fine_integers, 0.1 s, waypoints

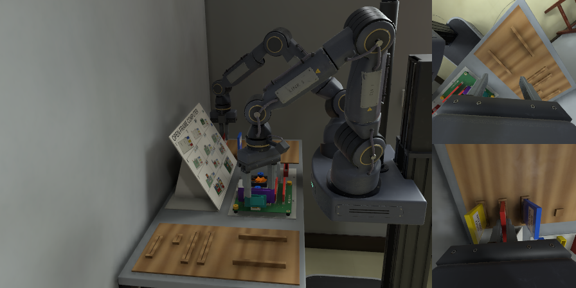R 536 -322 88, -1 1 -100, -100 3 1, 8. L 335 332 175, 0 0 -100, 75 67 0, 70. Base. Camera 257 1326 679, 18 -92 -35, -98 -17 -5
53616,-32180,8790,-21910,22505,151,834,33513,33161,17503,-12831,-28648,37,6973,0,0,0

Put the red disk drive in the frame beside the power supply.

53125,-31848,14927,-22009,22408,-65,35,33510,33225,17482,-12831,-28647,34,6973,-22,-28,-3
